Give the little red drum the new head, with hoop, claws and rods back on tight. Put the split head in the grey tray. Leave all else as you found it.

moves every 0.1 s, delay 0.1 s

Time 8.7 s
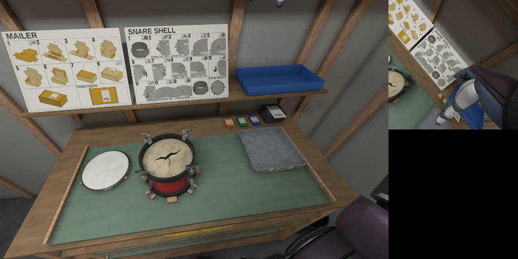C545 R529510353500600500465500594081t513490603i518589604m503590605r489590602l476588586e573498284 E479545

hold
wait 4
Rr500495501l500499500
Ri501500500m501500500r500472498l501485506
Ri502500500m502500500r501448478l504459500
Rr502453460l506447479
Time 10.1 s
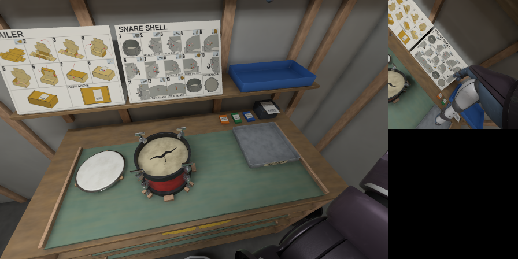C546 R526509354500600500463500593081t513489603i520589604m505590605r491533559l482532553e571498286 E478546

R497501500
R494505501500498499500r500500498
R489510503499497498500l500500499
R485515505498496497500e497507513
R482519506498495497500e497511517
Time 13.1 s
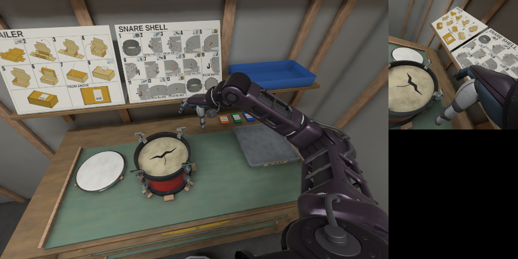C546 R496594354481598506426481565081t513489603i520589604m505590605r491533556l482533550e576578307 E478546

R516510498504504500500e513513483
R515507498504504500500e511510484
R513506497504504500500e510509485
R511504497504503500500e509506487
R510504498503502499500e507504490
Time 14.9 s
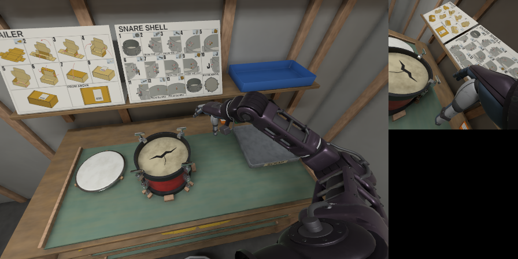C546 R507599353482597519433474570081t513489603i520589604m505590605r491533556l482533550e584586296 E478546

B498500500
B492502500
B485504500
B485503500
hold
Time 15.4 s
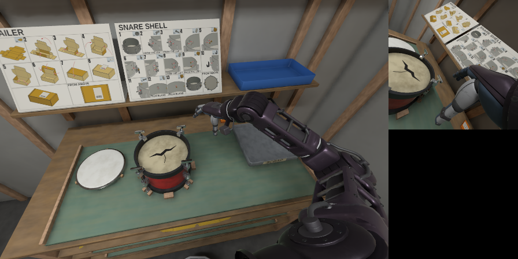C546 R507599352482597519433474570081t513489603i520589604m505590605r491533556l482533550e584586296 E478546

hold
hold
hold
hold
hold
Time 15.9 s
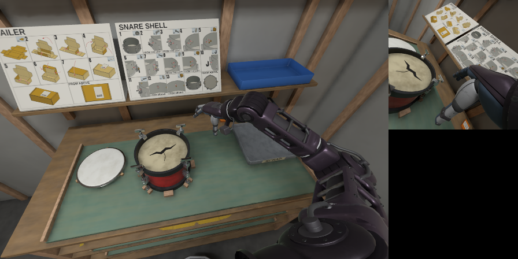C546 R507599352482597518433474570081t513489603i520589604m505590605r491533556l482533550e584586295 E478546

hold
hold
hold
R492506491500502499500t500508501i500490501m500492500
R484513481499504499500t500512501i500485501m500488500
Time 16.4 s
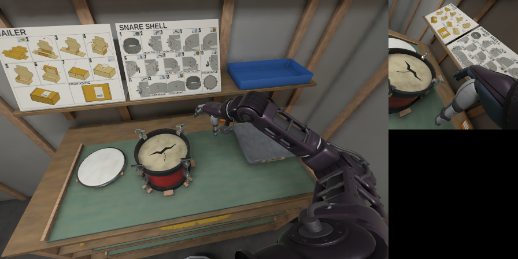C546 R507599352482597519433474570081t513490603i520589604m505589605r491533556l482533550e584586295 E478546

R475520470498507498500t500513501i500487501m500488500e487517501
R470525464498509498500t500512500i500489500m500488500e485515504
R469526463498509498500t500512500i500489500m500488500e483511508
R471525466498508499500t500513500i500490500m500488500e481509509
R479523475498508499500t500512500i500489500m500488500e484508507
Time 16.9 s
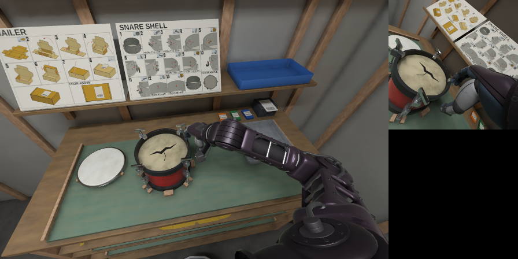C546 R494610337487598518442478579047t513509605i520567606m505570605r491533556l482533550e578593297 E478546

R487522484499507499500t500510500i500488500m500488500e489506504
R494522492500506500500t500510500i500494500m500489500e495504500
R497520497500505500500t500503500i500495500m500495500e498505497
R499513499500503500500t500504500m500497500
Rt500503499i500496499m500498499r500500499
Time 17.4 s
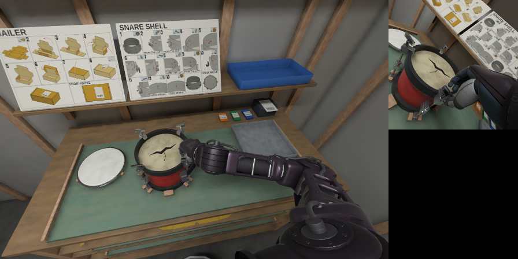C546 R490621331490598518452479585021t513522605i520555606m505555605r491533556l482533550e572597299 E478546

Rt501513497i499492498m500493498r500500498l500500498
Rt500504499i500498499m500498499r500500499l500499500
Rt501509498i500495499m500496499r500501498l500500499
Rt499495501i501503500m500503501r500500501l500500501
Rt499494501r500500501
Rt499493502i500504501
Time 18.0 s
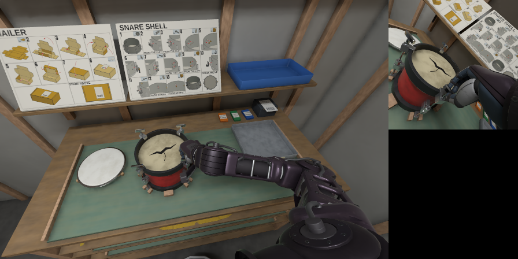C546 R490622331490598518452479585009t513529603i520551605m505550604r491534554l482533549e572598298 E478546

Rt500498501i500501501
Rl501500500
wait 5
R499500500500499500500
R499500500499492499500
R500499500499484499500
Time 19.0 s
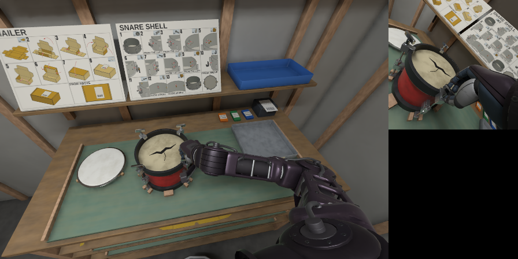C546 R490622331490598518451479585017t513524605i520554606m505553605r491534555l482533550e572597298 E478546

R500499500499480499500
R500500500498479499500
R499500500498478499500
R499499499499478499500i500499499
R499499499499478498500
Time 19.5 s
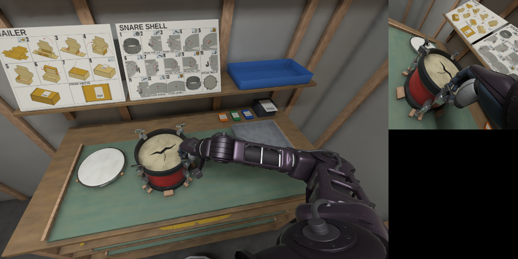C546 R490622332487598512426482565017t513524605i520555606m505553605r491534555l482533550e579589299 E478546

R499499499499478498500t499501499
R499499499499477498500i500497499
R499499498499477498500t497502499i500496499
R499499497499477498500t495503499i500495499
R499499497499478498500t495506499i501496499m500498500
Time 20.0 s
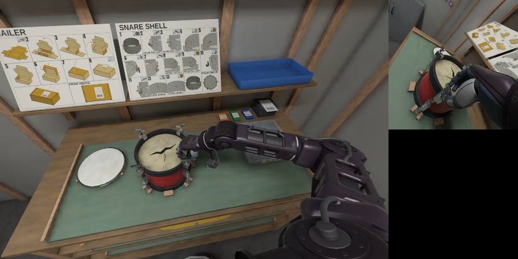C546 R490622332487599505406486532020t518523605i519557606m505553605r491534555l482533550e580581302 E478546

R499499496500478498500t495512497i501493498m500495498r500500498l500500498
R499498496500479498500t496519494i500490497m500492497
R499495496500485498500i500489497r500500497
R499491497t497512496i500491498m500497499l501500498
R499487499500503500500t498505499m500501501r500500498
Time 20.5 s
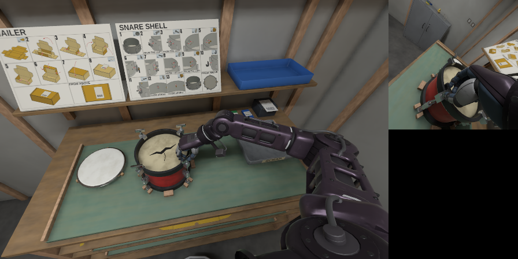C546 R490621332489599500401489500006t516531603i519553605m505546603r492533553l482533548e577580305 E478546

R498483499500509501500t499501500i500498500m500502501r500500498l501500498
R499484499500512501500t498497501m500505502r500500498l500500498
R500486499500511501500t498490502i501505501m500507502r500501503l500500504
R500491499500507501500t498491502i501504501l500500504
R499496499500503500500
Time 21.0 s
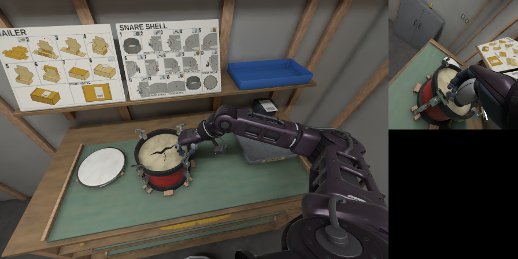C546 R490614332488599502402488512007t514531603i519551605m505551604r492533551l482533546e579577305 E478546

Rr500500502l500500501
hold
hold
R489501497500506501500
R476501494499513502500
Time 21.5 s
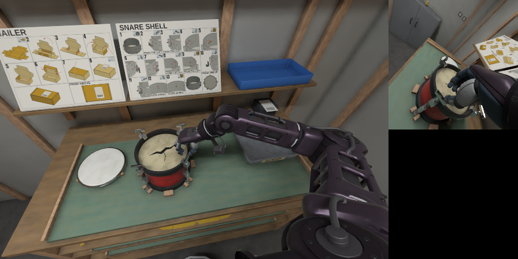C546 R490613332488599502402488515016t513525604i520554605m505554605r492534555l482533550e580577305 E478546

R461502491499520504500
R450502490499525505500
R444501488498529507500
R441501488498532508500
R443501488499532507500e432532506
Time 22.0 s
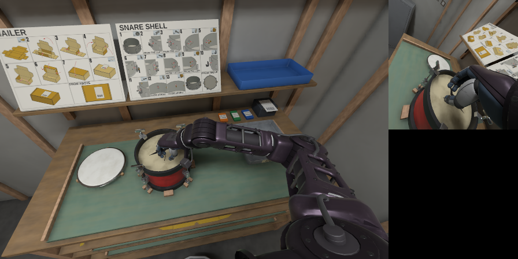C546 R470614328482598505414482548017t513525604i520554605m505554605r492534555l482533550e564589310 E478546

R448501489499529506500e436510511
R460505491499523505500e452481521
R474511494500517504500e467461526
R490517498500512502500e482469518
R498518499500507501500e491484508
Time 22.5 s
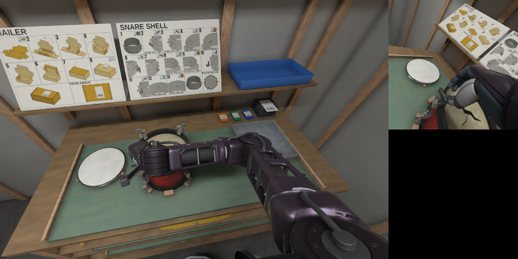C546 R448616324476596512446476581017t513525604i520554605m505554605r492534555l482533550e537589318 E478546

R500513498500496499500e501487505
R499505499500486498500e510484506
R499500500500480497500
R500499500500478496500
R499499499500478496500e513488503
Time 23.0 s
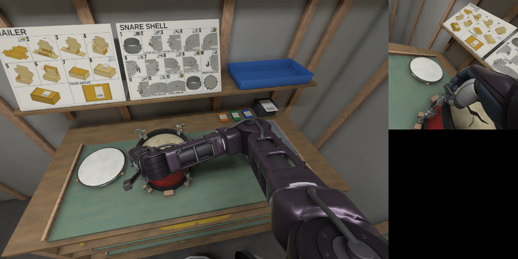C546 R447622324476597510437477574017t513525604i520554605m505554605r492534555l482533550e538580321 E478546

R499500499500478497500i500499500
R499499498501478497500
R499499498501478497500i500497500
R498500497501478497500i500496499
R498500497502478497500t497502500
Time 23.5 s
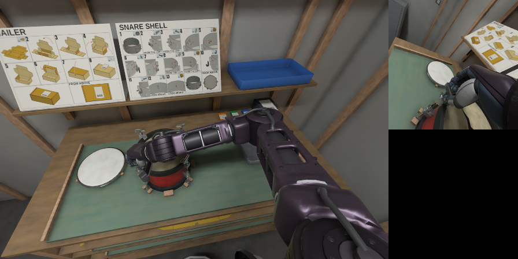C546 R447622324480598503413481545019t515524605i519557606m505554605r492534555l482533550e542573323 E478546

R498500496502478496500t495502499i501495498
R499500495502478497500t492503499i501494499e490467506
R499500495502478497500t491504499i501494499e486465505
R500499496503480497500t492503499i502497499
R500496497502487498500t497507498i501496499m500497499r500500499
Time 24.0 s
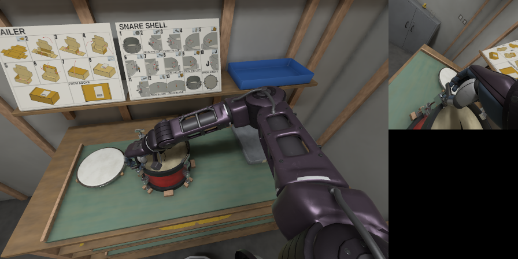C546 R447621324484599499402485510020t516523605i519556606m505554605r492534555l482533550e539558325 E478546

R500492498t503512496i500495498m500495498r500500497l500500498
R500487498500503500500t505510497l501500498
R500484498499509501500t503504499i499496499m500499500
R499483498499511501500t498499501i500500501m500501501r500500498l501500498
R499486499499511501500t497492503i500503502m500504502r500500502l500500502
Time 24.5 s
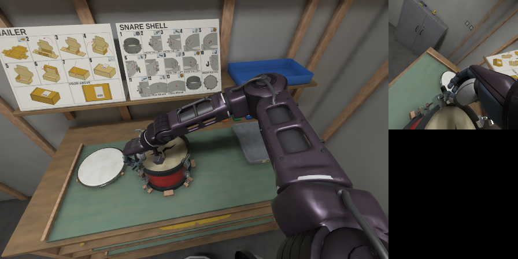C546 R447617324485599500401485504005t516533602i520551604m505549604r492534553l483533548e538553326 E478546

R499491499499507501500t497493502r500500502l500500502
Rr500500503
Rl500500501
hold
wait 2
R497500509500506500500
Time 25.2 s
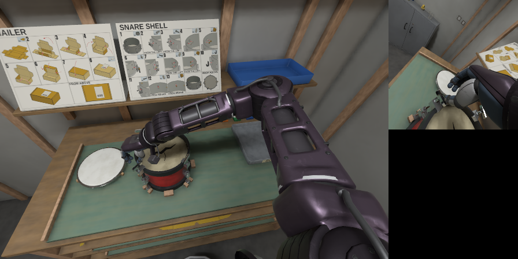C546 R447613324484599500402484514016t513525604i520554606m505553605r492534555l482533550e540554326 E478546

R495500522500513499500
R493500536501521499500
R490500546501527499500
R489501554501532499500
R489501556501533498500e474506500
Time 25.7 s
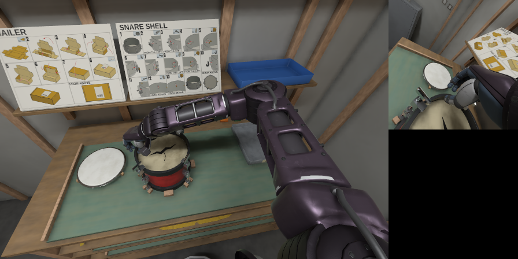C546 R444613338486599504409485539016t513525604i520554606m505553605r492534555l482533550e537557326 E478546

R489500555502532498500e469504499
R489500549502529499500e466504498
R492506537502524499500e469507497
R495511524501518500500
R498517512501512500500
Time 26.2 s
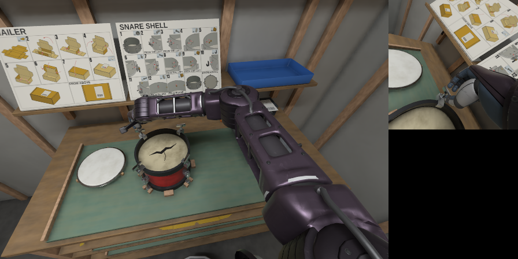C546 R440614364492599511440487579016t513525604i520554606m505553605r492534555l482533550e523560325 E478546

R499518504501507500500
R499513499502496499500
R499504498503486497500
R500500498503480496500
R500499498503479496500
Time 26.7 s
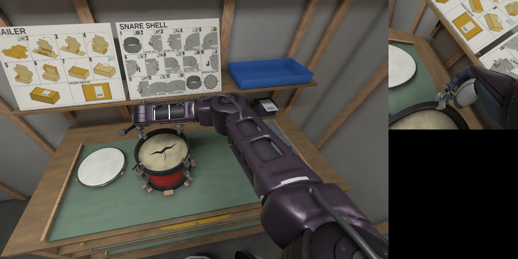C546 R439621367494599513442486580016t513525604i520554606m505553605r492534555l482533550e519564324 E478546

R499499498503479496500i500500499e504492501
R499499498504479496500
R499499498504478496500
R499500497505478496500
R499499497505478497500i501497500
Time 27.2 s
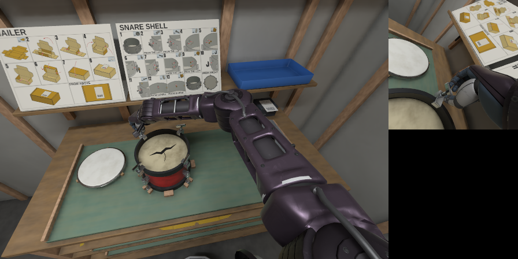C546 R440622367496598517416487552018t514525605i519556605m505553605r492534555l482533550e521561325 E478546

R499500496505479497500t497501500
R499500496506478497500i501495499
R499500495506478498500t493502500i501494499
R500500495505478498500t492503499i501494498
R501500495505480498500t491503499i501493499
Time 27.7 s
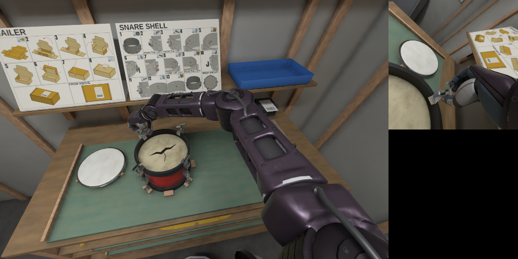C546 R439621367493597525402488517019t518523605i519556606m505553605r492534555l482533550e522562325 E478546

R501496496503486499500t491503498i501494498
R501492497i501495499
R500487498499503500500t498502499
R499484498498509500500i500496499
R500483498498511500500t503500501i499498499e500480503
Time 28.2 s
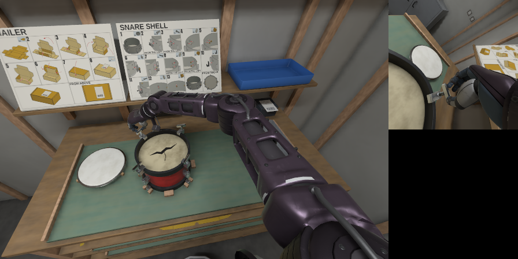C546 R440619367489596526401489500014t508526604i521552605m505553605r492534555l482533550e523564325 E478546

R499485499497511500500t504499501i499503501e500481501
R499490499498507500500t504498501e498487501
Ri500503501
hold
Ri500501500
